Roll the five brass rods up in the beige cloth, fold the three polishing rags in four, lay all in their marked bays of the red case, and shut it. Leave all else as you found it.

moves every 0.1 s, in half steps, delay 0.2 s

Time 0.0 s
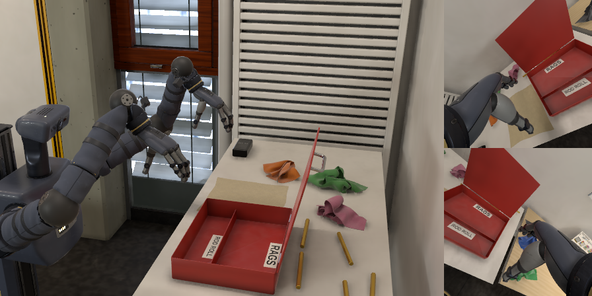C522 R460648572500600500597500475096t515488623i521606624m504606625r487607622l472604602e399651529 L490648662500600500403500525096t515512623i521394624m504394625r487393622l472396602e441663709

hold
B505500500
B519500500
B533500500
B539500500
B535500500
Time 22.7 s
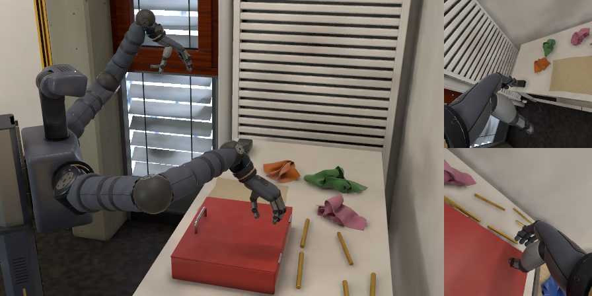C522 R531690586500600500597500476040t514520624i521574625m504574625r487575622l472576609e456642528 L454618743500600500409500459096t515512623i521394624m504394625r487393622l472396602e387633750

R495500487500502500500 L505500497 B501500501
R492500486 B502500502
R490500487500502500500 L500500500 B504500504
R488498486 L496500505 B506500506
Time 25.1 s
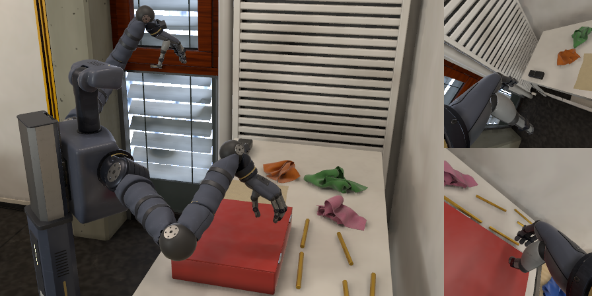C522 R532690588500600501597500477040t514520624i521574625m504574625r487575622l472576609e470679532 L448618775500600500420500440096t515512623i521394624m504394625r487393622l472396602e382633767

R480500470500504500500 L505498497 B507500507
R485500474498504501500 L507500496 B505500505
R489500481498504501500 L507500496500502500500 B503500503
R493500488 L507500496
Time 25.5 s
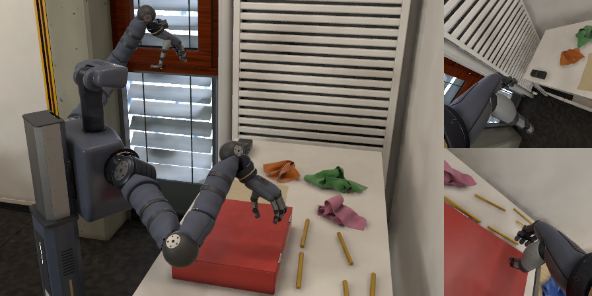C522 R532690586501600500597499476040t514520624i521574625m504574625r487575622l472576609e471686535 L449618779500600500421500439096t515512623i521394624m504394625r487393622l472396602e382633769

R495500491500502500500 L506500494
R498500492 L506500494
R499500494 L505500497500502500500
L503500501
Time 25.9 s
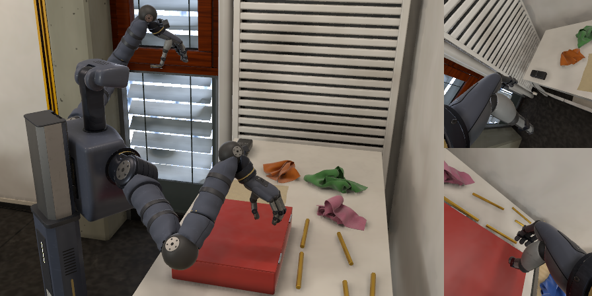C522 R531690585501600500597499475040t514520624i521574625m504574625r487575622l472576609e471688536 L450618779500600500421500439096t515512623i521394624m504394625r487393622l472396602e383633769

hold
hold
R521500509500498500500
R545500518e517460497
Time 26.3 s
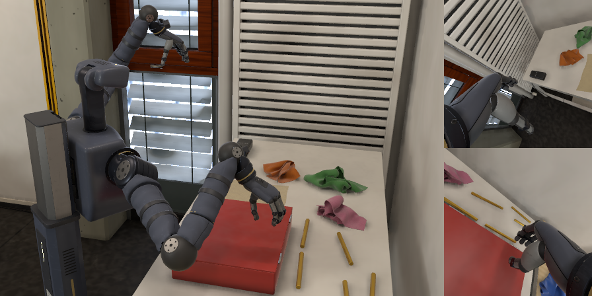C522 R531690584500600500597500475040t514520624i521574625m504574625r487575622l472576609e470688535 L451618778500600500420500440096t515512623i521394624m504394625r487393622l472396602e384633769

R569502528500496500500e530446504
R584506535500494500500e543446515
R588508537500492500500
R585508536502492499500
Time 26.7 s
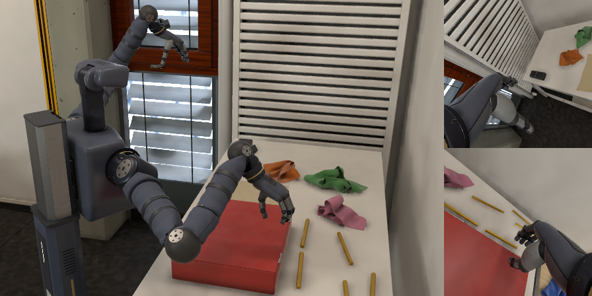C522 R540690587500600500597500476040t514520624i521574625m504574625r487575622l472576609e474681536 L451618778500600500420500440096t515512623i521394624m504394625r487393622l472396602e384633769

R582510534501494497500
R578512531501494497500
R574514529501494497500
R571516528501492497500
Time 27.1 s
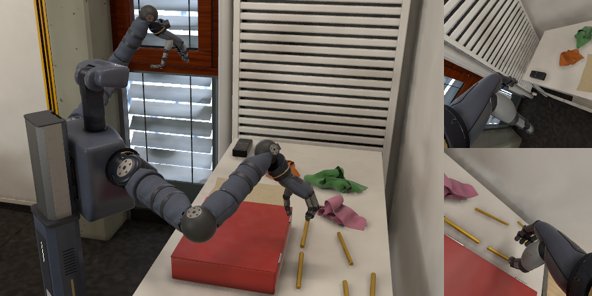C522 R559692595499600500598501482040t514520624i521574625m504574625r487575622l472576609e484669541 L451618778500600500420500440096t515512623i521394624m504394625r487393622l472396602e384633769

R566518527501492497500
R561518525502494499500
R554520522502494499500e526470533
R550520520499492498500
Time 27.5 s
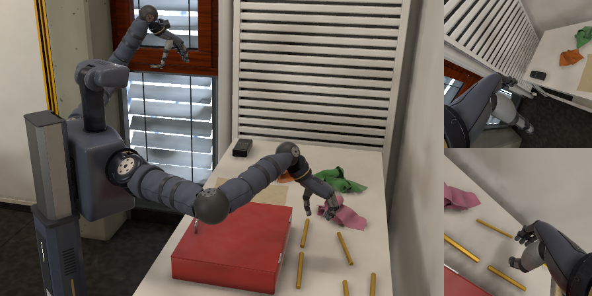C522 R574696601500600500599500487040t514520624i521574625m504574625r487575622l472576609e492660549 L451618778500600500420500440096t515512623i521394624m504394625r487393622l472396602e384633769

R544518516501494497500
R538522515502494499500
R536524514500494500500
R532526512499496498500
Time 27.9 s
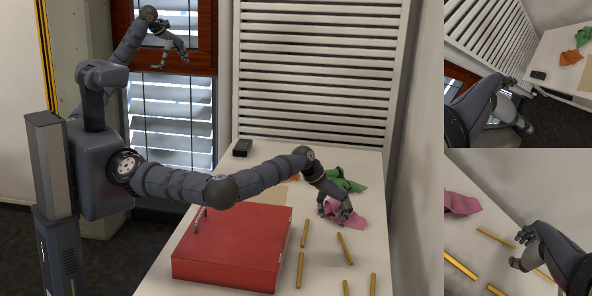C522 R586700606500600500600500492040t514520624i521574625m504574625r487575622l472576609e498655556 L451618778500600500420500440096t515512623i521394624m504394625r487393622l472396602e384633769

R529532511
R527536510501498497500
R524538509502496499500
R523542508
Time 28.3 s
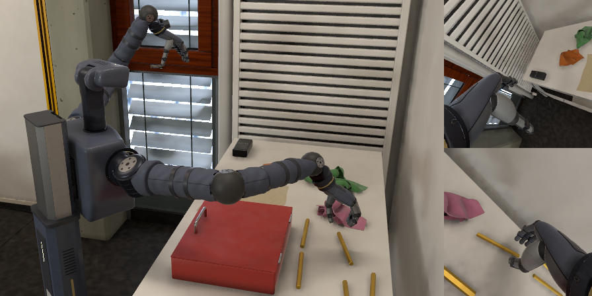C522 R593707608500600500600500495040t514520624i521574625m504574625r487575622l472576609e502654563 L451618778500600500420500440096t515512623i521394624m504394625r487393622l472396602e384633769

R520546507500498500500
R515546505499498498500
R509538504499498498500
R504526502
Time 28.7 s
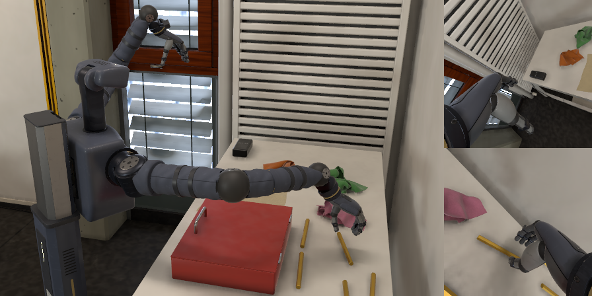C522 R598716610499600500600501498040t514520624i521574625m504574625r487575622l472576609e506656568 L451618778500600500420500440096t515512623i521394624m504394625r487393622l472396602e384633769

R502512499
hold
hold
R498500501
